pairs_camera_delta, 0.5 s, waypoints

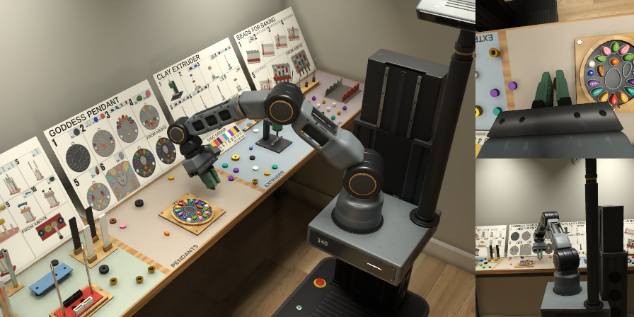R -79 74 1760, 49 85 20, -52 47 -71, 9. Base. Camera 1879, 0 -83 -56

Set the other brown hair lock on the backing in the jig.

position x=-10 y=-1 z=-26 rotation rx=+0.3 ry=-28.3 rz=-19.4 grip=-1 | base forward=+0 left=+0 turn_left=+0.1
